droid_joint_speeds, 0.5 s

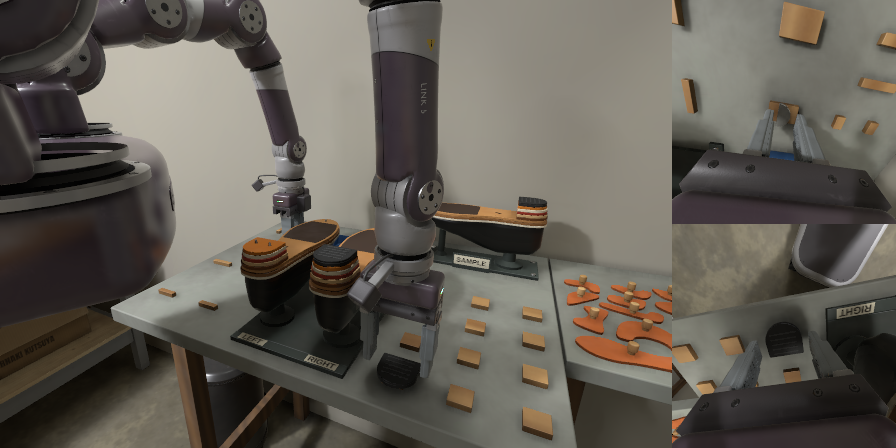R joints -5 38 46 90 2 6 -29, 382 -162 41, 0 0 -100, -52 85 0, 67. L joints 18 63 10 89 -1 18 -76, 461 318 38, -1 0 -100, 85 52 0, 30. Torso joints 803. Base. Camera 107 -452 359, 50 80 -32, 85 -53 -1

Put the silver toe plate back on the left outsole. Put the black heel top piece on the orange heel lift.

[0.00, 0.10, 0.01, -0.08, 0.00, -0.03, 0.02, 0.29, 0.01, 0.07, 0.02, -0.04, 0.03, -0.06, -0.06, 0.68, 0.000, 0.000, 0.000, 0.000]
